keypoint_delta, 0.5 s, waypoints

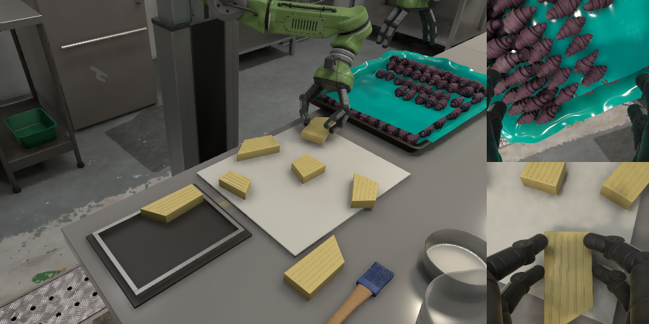R 184 499 830, -33 74 -58, -87 0 49, 33, tips 18 -26 146, 18 23 145, -18 32 147, -18 -33 147. L 478 409 1148, 1 100 -5, -98 0 -20, 126, tips 18 74 147, 18 -74 147, -18 -74 147, -18 74 147. Base. Camera 546, 0 60 80, 100 -1 0

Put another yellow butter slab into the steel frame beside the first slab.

R457459462504500496488500509t500497501i500507501m500495499r500506500 L500500500 B500500500
